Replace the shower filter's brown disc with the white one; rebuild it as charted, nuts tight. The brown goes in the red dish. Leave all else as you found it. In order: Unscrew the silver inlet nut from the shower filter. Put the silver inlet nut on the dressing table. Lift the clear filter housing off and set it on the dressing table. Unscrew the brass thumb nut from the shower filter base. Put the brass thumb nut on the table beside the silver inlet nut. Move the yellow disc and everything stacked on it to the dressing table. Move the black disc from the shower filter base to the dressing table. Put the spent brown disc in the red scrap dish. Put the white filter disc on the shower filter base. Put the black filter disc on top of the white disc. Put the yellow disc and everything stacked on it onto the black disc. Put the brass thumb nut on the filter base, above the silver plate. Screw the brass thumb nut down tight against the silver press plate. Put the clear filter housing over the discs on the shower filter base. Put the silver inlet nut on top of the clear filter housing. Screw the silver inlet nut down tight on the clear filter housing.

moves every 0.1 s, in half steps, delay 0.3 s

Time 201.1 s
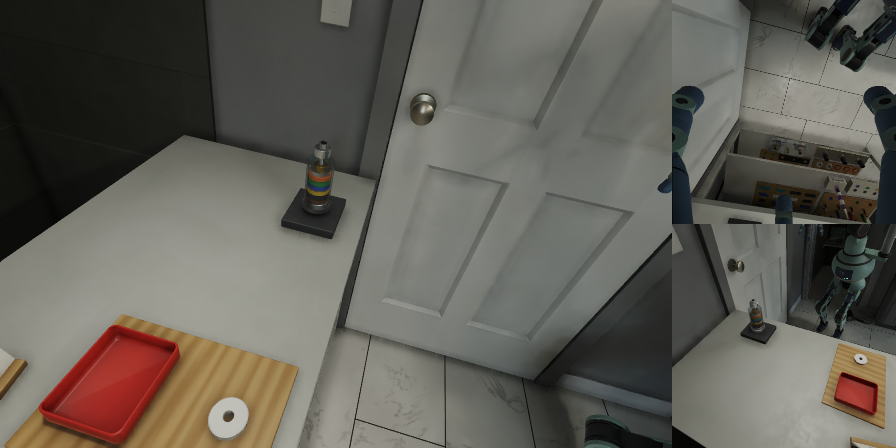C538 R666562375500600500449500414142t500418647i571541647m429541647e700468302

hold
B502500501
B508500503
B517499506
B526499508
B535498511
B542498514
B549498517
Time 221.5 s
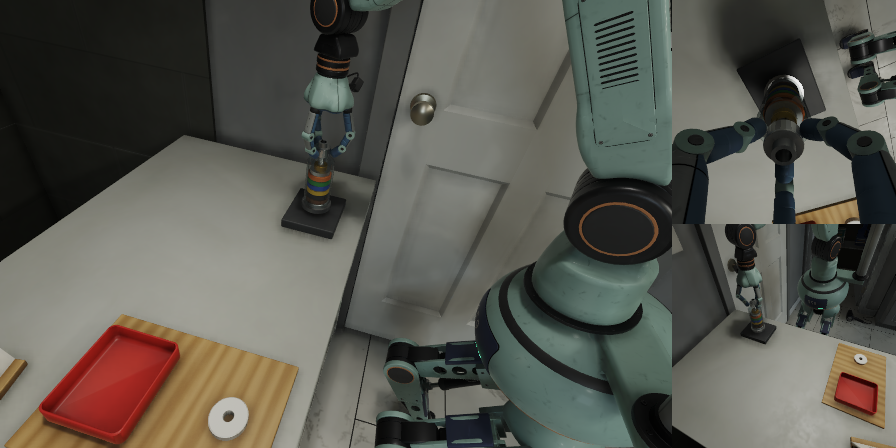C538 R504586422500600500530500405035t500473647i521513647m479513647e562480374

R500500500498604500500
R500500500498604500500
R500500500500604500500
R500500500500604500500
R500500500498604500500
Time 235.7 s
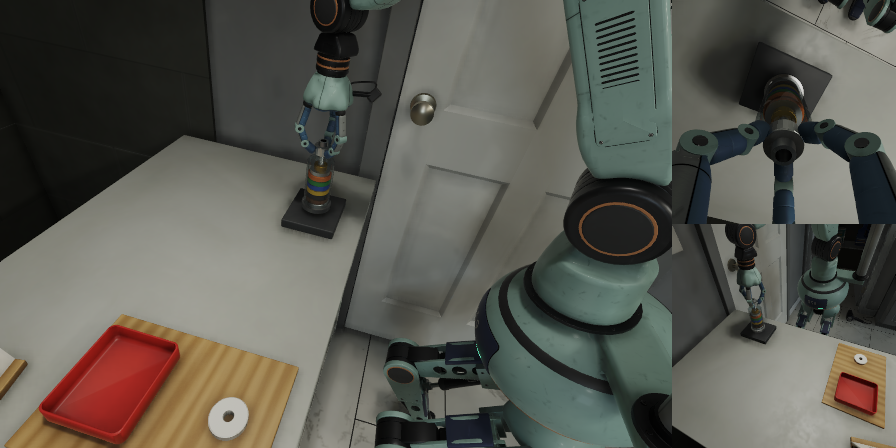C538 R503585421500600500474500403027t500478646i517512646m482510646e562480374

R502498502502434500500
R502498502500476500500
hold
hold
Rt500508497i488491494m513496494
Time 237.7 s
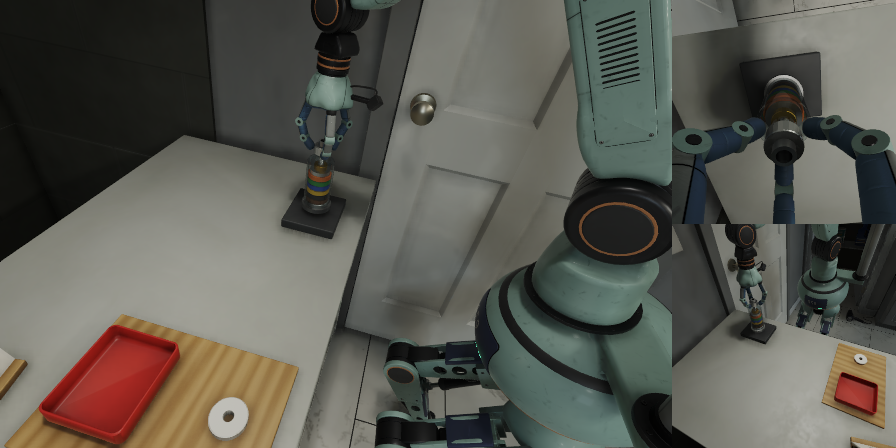C538 R504585422500600500416500446038t500473646i523514647m477513646e562480374

R500500500500610500500
R500500500498612500500
R500500500498612500500
R500500500500610500500
R500500500500612500500
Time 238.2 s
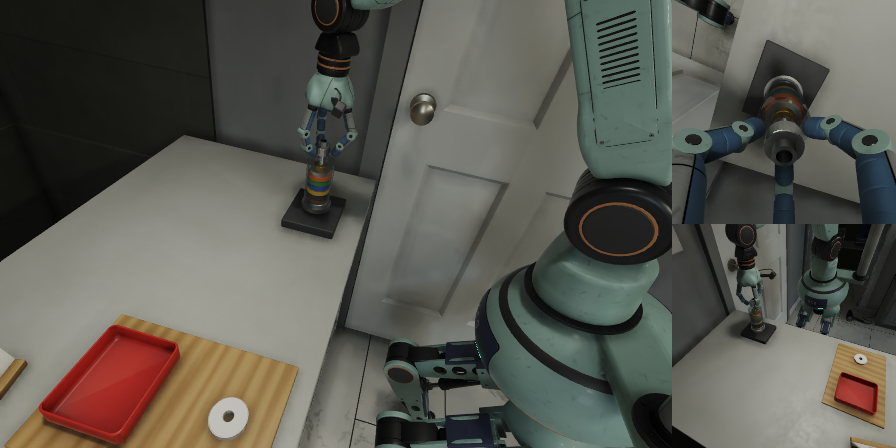C538 R504585422500600500410500544038t500473646i524514647m477514646e562480374

R500500500498610500500
R500500500498610500500
R500500500500612500500
R500500500500610500500
R500500500498610500500
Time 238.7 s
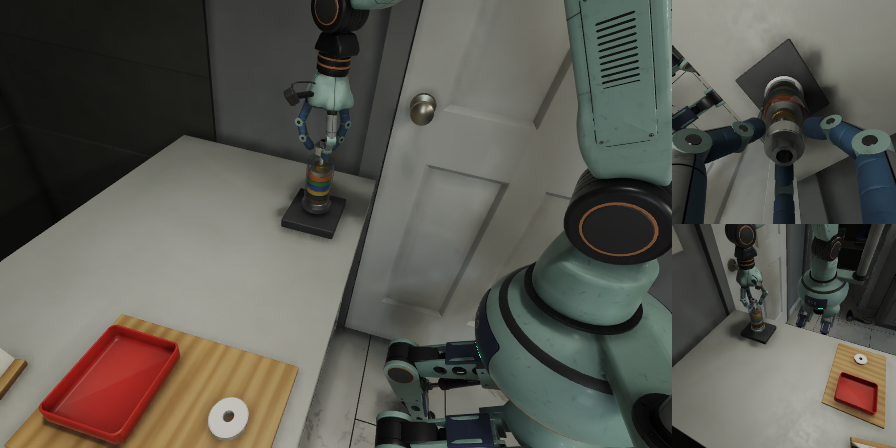C538 R504585422500600500492500600038t500473646i524514647m477514646e562480374

R500500500498610500500
R500500500500608498500
R500500500500610498500
R500500500500610500500
R500500500500612500500
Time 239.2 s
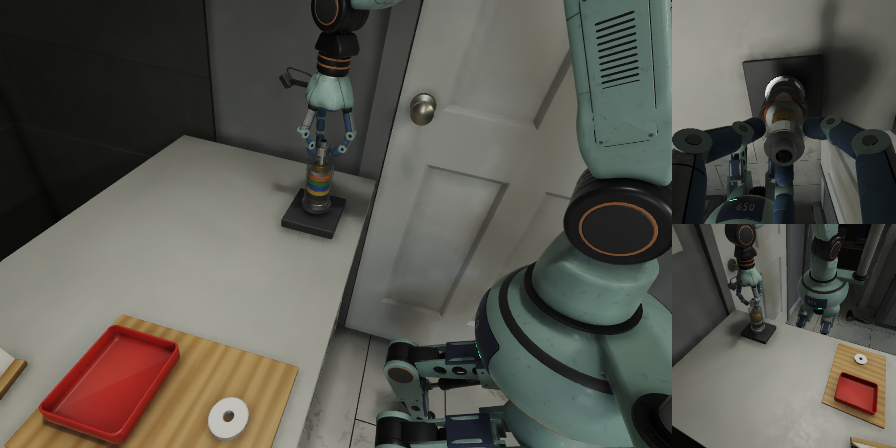C538 R504585422500600499582501558038t500473646i524514647m477514646e562480374

R500500500500602500500
R500500500500564500500
R500500500500524500500
hold
hold
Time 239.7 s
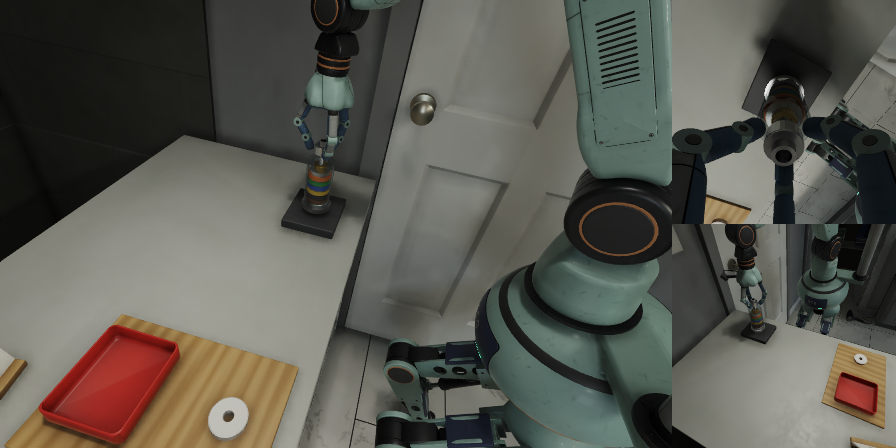C538 R504585422500600500594500466038t500473646i524514647m477514646e562480374

R500500498500496500500t500504500i496498500m503498500
hold
R500500500500494500500i496498500m503498500
R500500500500488500500t500499500i496497500m503498500
R500500500500478500500i496497500m503498500
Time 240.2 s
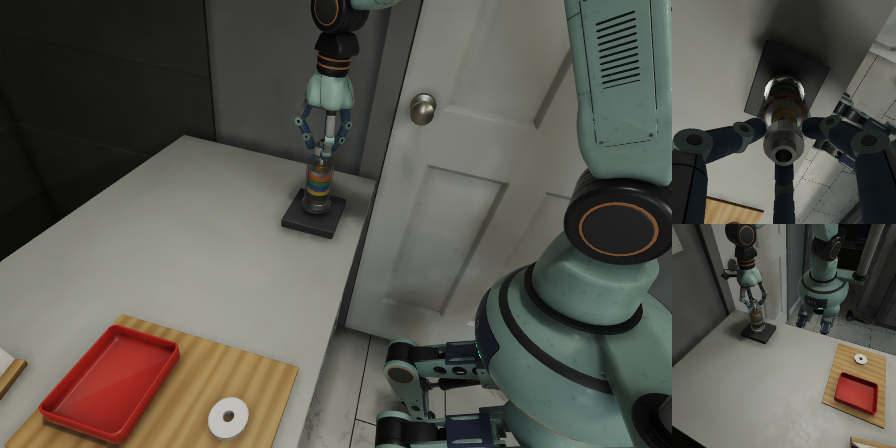C538 R504585421500600500593500463035t500475646i522513647m478513646e562480374

R500500500500466500500i500500499m503498501
R500500500500448500500t500501500i497498499m502499500
R500500500500432500500t500506498i492495496m507497497
R500500500500414500500t500511496i486491493m513494493
R498500502500398500500t500512495i483489491m516492491
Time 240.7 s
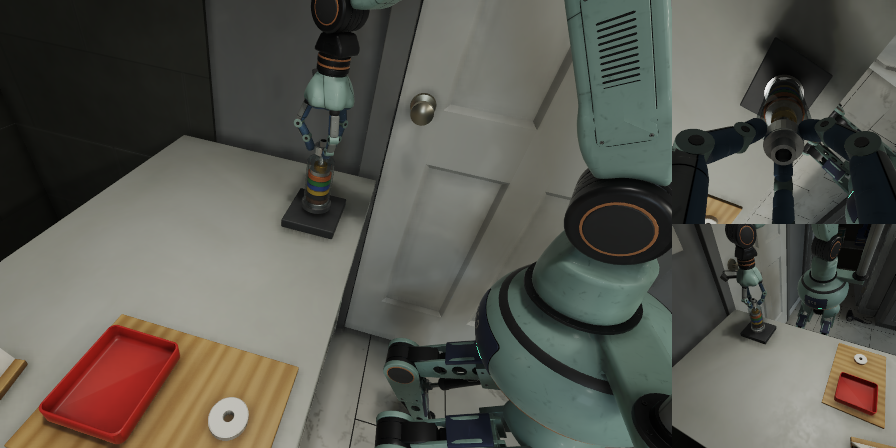C538 R504585421500600500599500483031t500475646i520512647m480510647e562480374

R498498500500392502500i484488491
R498498500500390502500
R498498500502390500500
R498498498502392500500i486487492
R498498498500390502500
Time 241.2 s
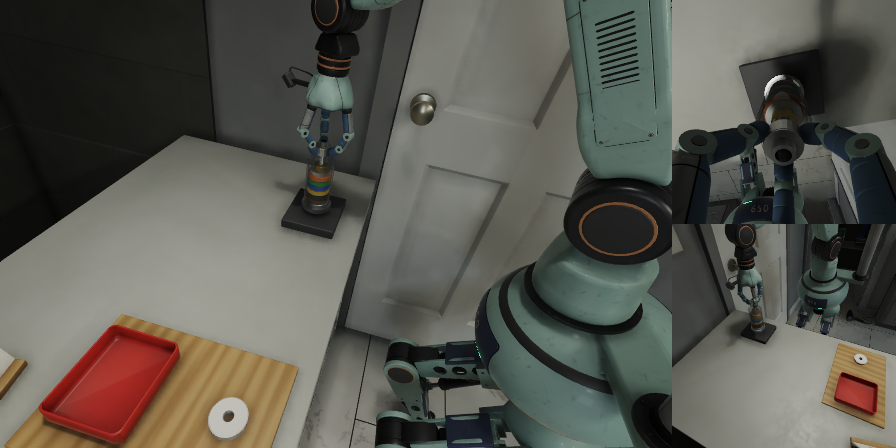C538 R504585422500600499576501565026t500478645i517513646m482510646e562480374

R498498498500390500500
R498498498500390500500
R498498498500390500500
R499498496500392500500
R501498496500392500500
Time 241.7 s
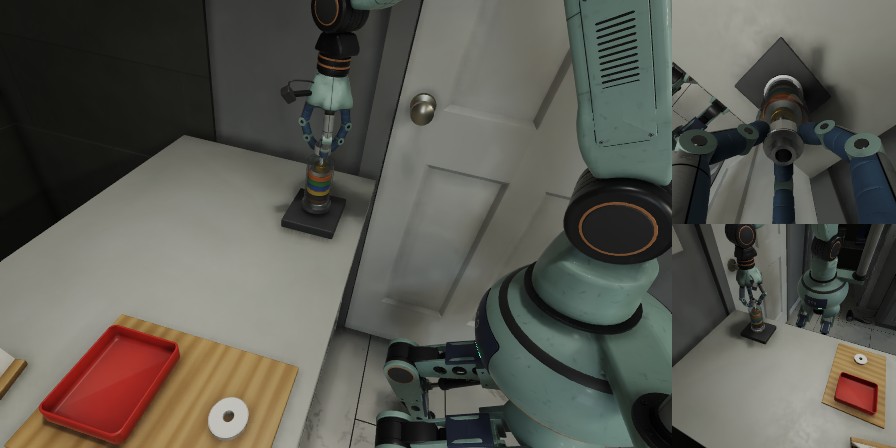C538 R504585422500600500484500599026t500478645i517513646m482510646e562480374

R501498496500390500500
R501498496500390500500
R501498496500390500500
R500498498500390500500
R502498498500390500500
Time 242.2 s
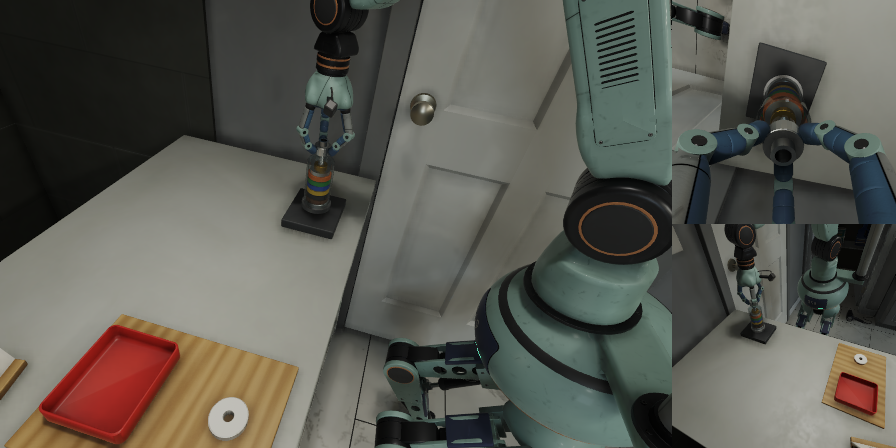C538 R503585422500600500408500539026t500478645i517513646m482510646e562480374

R502498498500390500500
R502498498500390500500i487486492
R502498498500392500500
R502498498502392502500
R502498500502390502500
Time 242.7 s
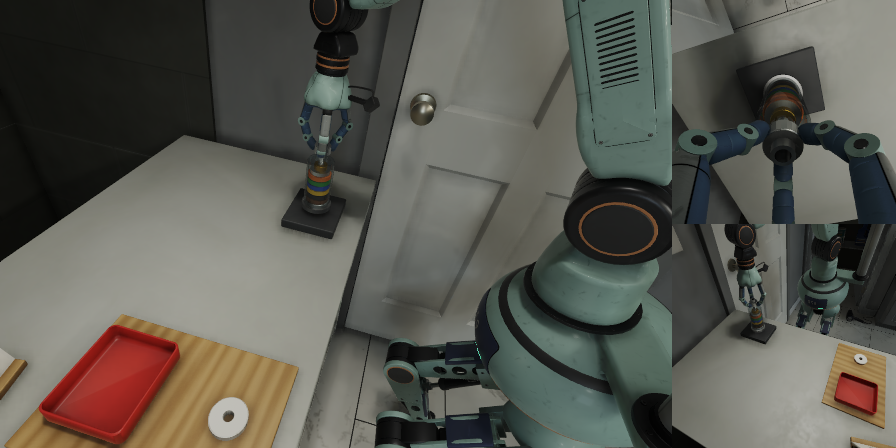C538 R503585422500600500419500441026t500478645i516513646m482510646e562480374

R502498500500390500500
R502498500500390500500
R502498500502390500500
R500498502502396500500m514492493
R500496502500434500500
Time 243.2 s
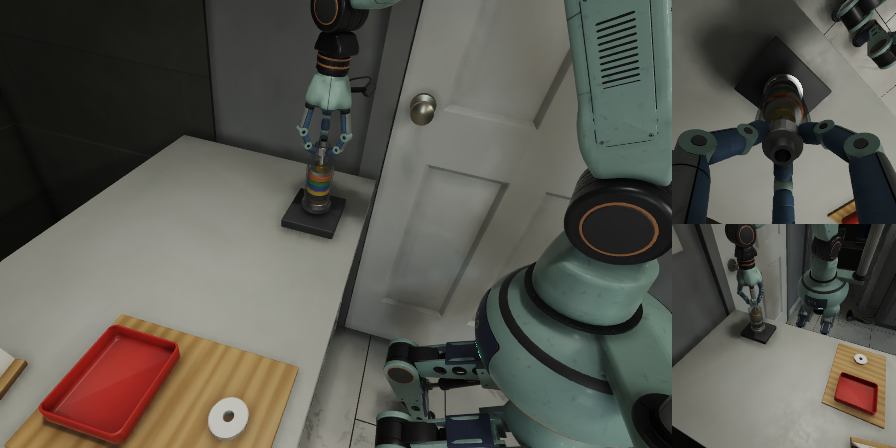C538 R504585421500600499507499400026t500477645i517512646m482510646e562480374

R500494502
Ri486487491m512492494
hold
hold
R500486500
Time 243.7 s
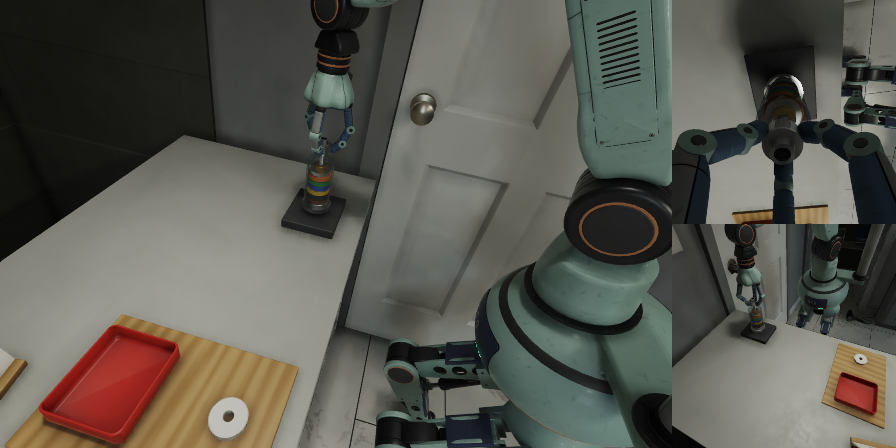C538 R504584421500600500562500422026t500477645i517511646m483510645e562480374

R496472497
R481462479
R463464457t500508497i491491495m507496497
R444474434t500509497i490491494m507495497
R434486422500502500500t500511496i488490493m509494496
R429496415500512500500t500512495i486489492m511493495
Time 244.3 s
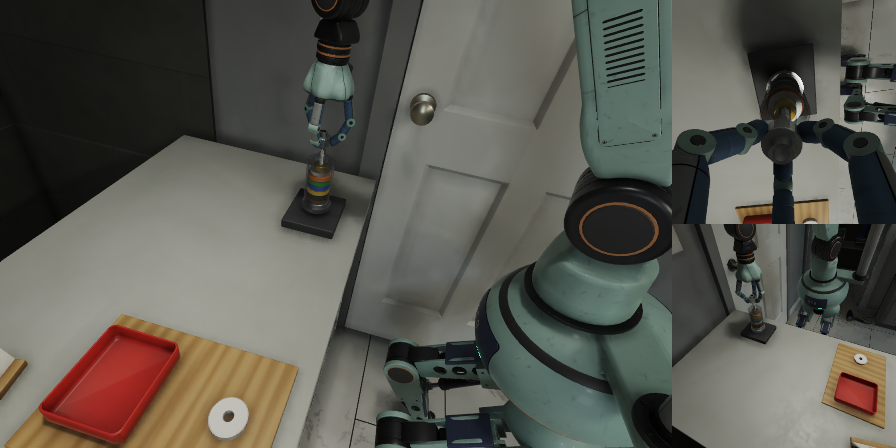C538 R502579420500600500562500421026t500476646i517511646m483509645e564479372

R429506417500522500500t500513494m512493494
R431516419498530500500
R431526419498536502500
R434540422500540502500
R439554427500540500500
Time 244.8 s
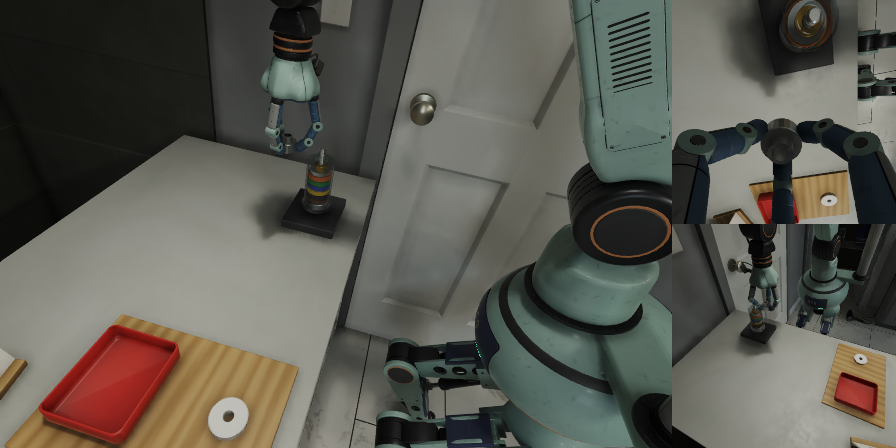C538 R485576399500600501555500416026t500476646i517510646m482509646e558481367

R446568436498540500500
R453582445498540502500t500511496i488490493m508494496
R465592457500538502500t500512495i487489492m510493495
R473598467500538502500t500513495i486488492m511492495
R482604477500540500500
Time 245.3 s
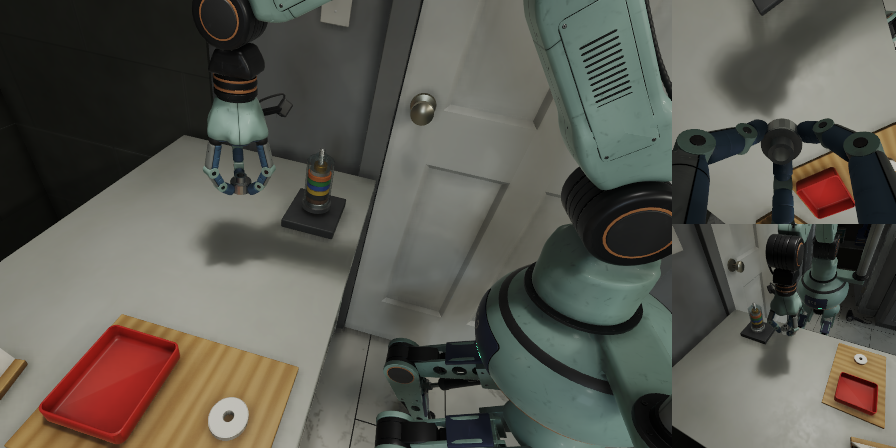C538 R468588379501600500522500402026t500476646i517511646m483509646e544489363

R489602484500538500500
R493586493500528502500
R498570498500518502500
R500544500
R500526500t500512495i489490493m508494495
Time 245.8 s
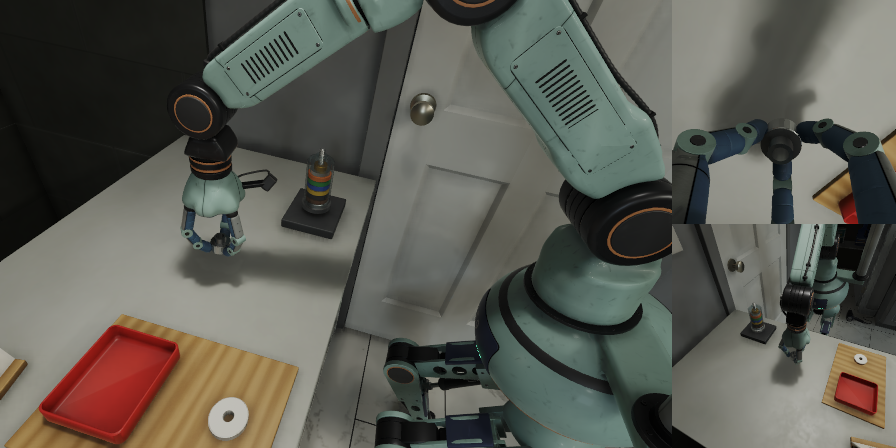C538 R461615371501600500486500401026t500476646i517510646m482508646e531503361

R502512500t500510496i491491495m505496497
hold
R500498500
Rm506495497
hold
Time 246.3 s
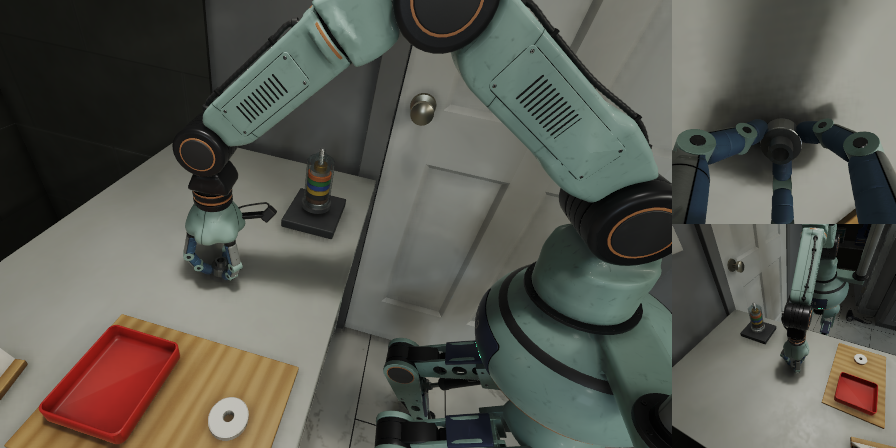C538 R461626371500600500478500402027t500476646i517510646m482508646e527509362

hold
R500502500
R500504500
R500506500
R500506500
R500506500
R500506500
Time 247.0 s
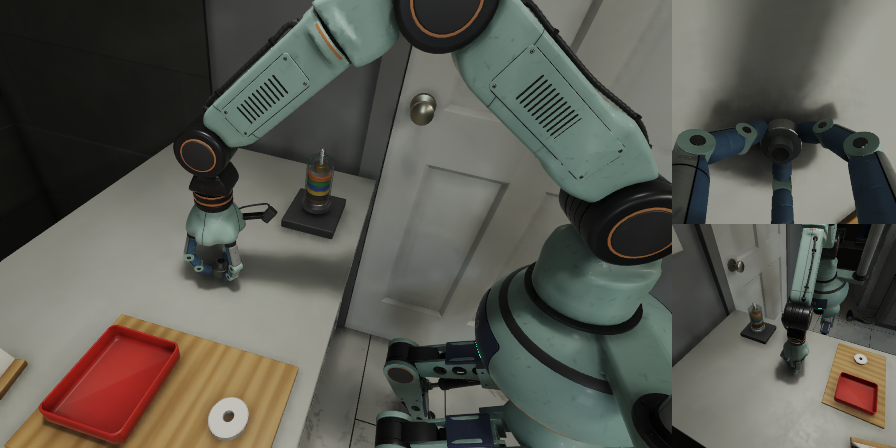C538 R461627371500600500478500402027t500476646i517510646m482508646e527509362

R500500500
Rt500511495i490490494m507494496
hold
hold
Rm507495497
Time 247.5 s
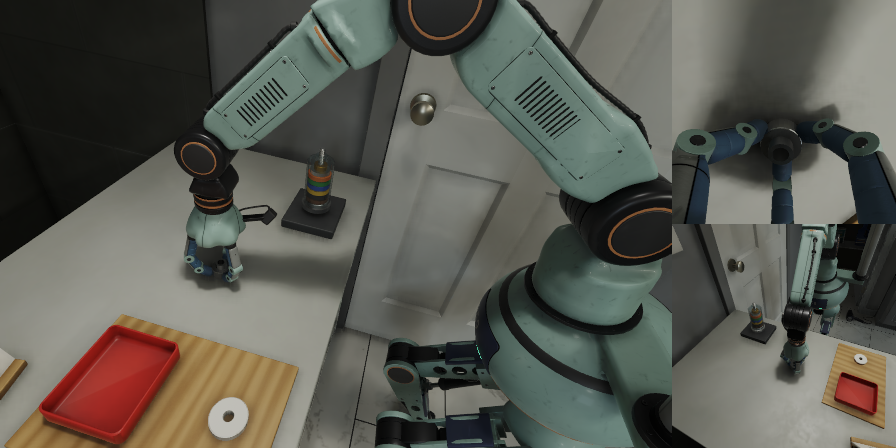C538 R460627371500600500478500402027t500476646i517510646m482508646e526510362

hold
Rt500510496i491491495m506495497
Rt500505499i496496498m503498499
R500500500500502500500t500499500i501500500m499500500
Rt500497500i502501500m498501500
Rt500496500i504502500m496502500
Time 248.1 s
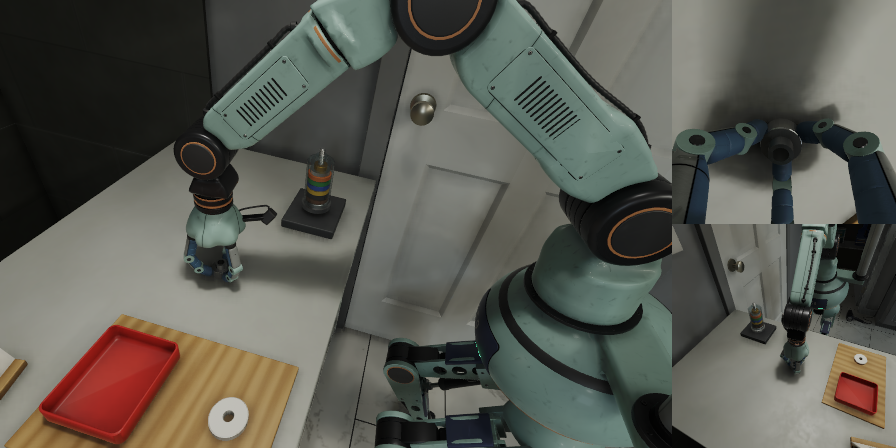C538 R460627371500600500478500402027t500476646i517510646m482508646e526510362

Rt500487500i514508500m486509500
Rt500480500i523513500m481513500
R500488500t500485500i521512500m482512500
R500472500i517509499m487509500
R500444500500502500500i505503500m496503500
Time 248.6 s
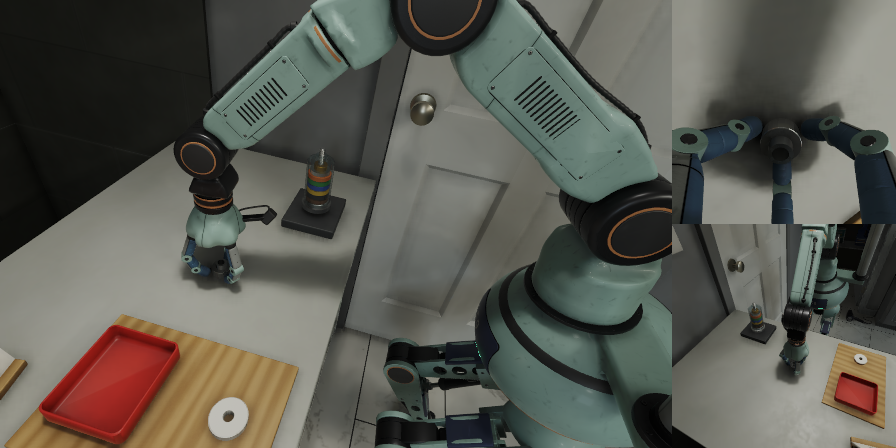C538 R460627371500600500478500403045t500466646i525515646m474513646e526510362

R502420500500506500500i499499500
R505404505500516500500
R508396512498526500500
R514396523498534500500
R525400531500538498500
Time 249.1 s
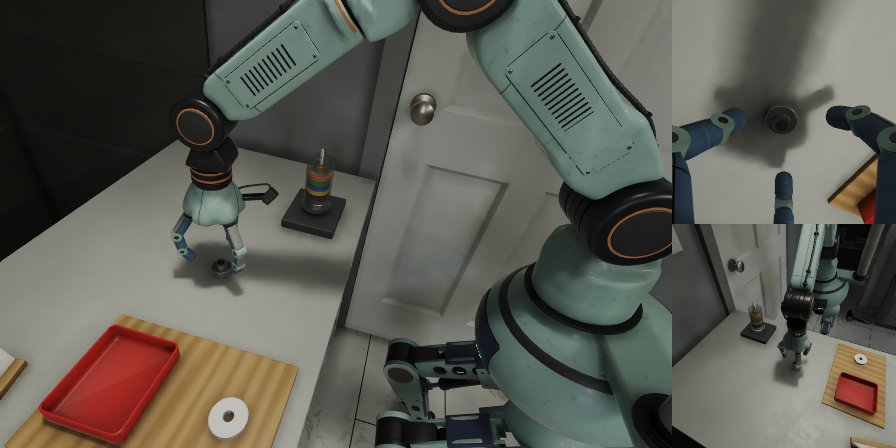C538 R461614371500600500474500403077t500455646i542524646m460523646e531503361

R536408541500538498500
R544420552500538498500
R552432564500538500500
R559446571500538500500
R564458576500540498500
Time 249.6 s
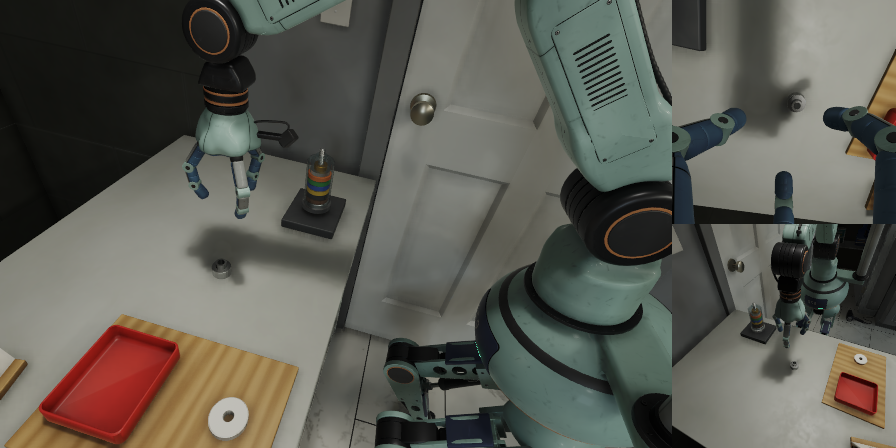C538 R468587379500600500444500417076t500455646i540523646m460523646e543490362

R568472579500540498500
R569484581500538498500
R569492583500538498500
R569500583500538498500
R569510581500538498500
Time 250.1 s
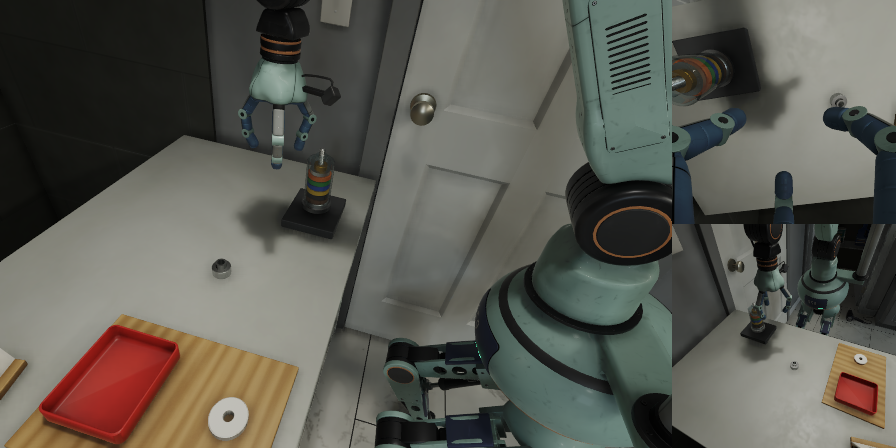C538 R484575398499600500418499443076t500455646i540523646m460523646e557481366

R561532569500538500500
R544558552502534500500
R527572531502526498500
R510570512500514498500
R502558500500506500500
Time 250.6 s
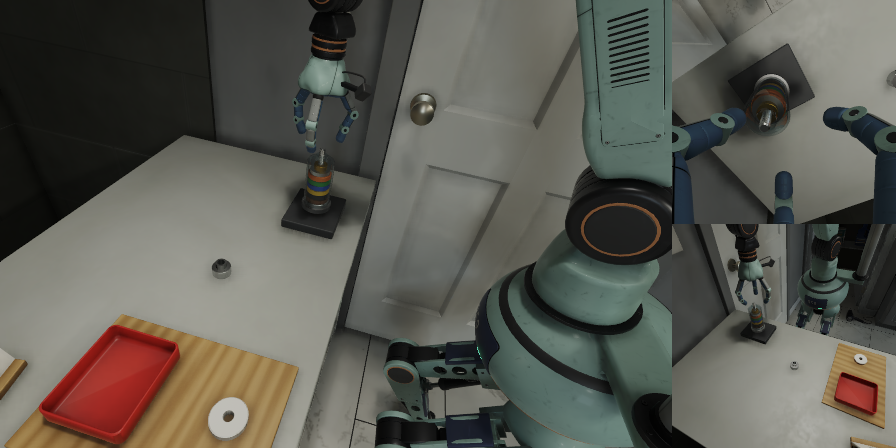C538 R502579419499600499403499475076t500455646i540523646m460523646e564478371

R500544498
R500524500
R498508500
hold
hold
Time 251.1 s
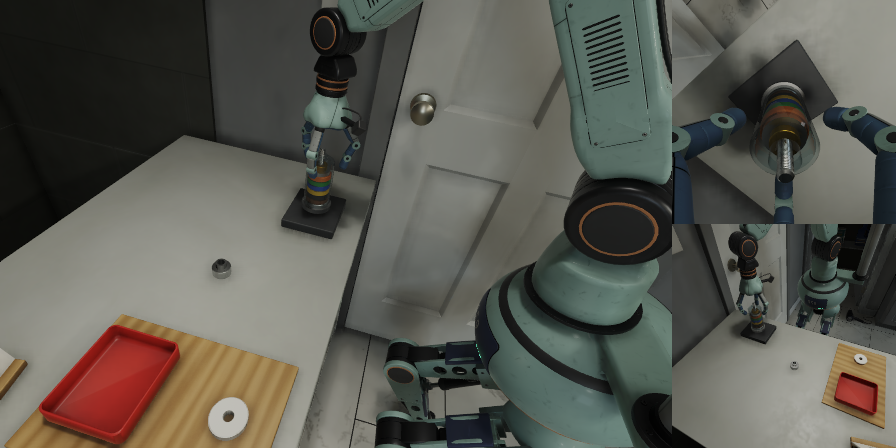C538 R504595421500600499401500485076t500455646i540523646m460523646e559482376

Rt500502500i498499500m502499500
Rt500505500i496498500m504498500
Rm504498500
Rt500504500i496498500m504498500
Rt500504500i496498500m504498500
Rt500504500i496498500m504498500
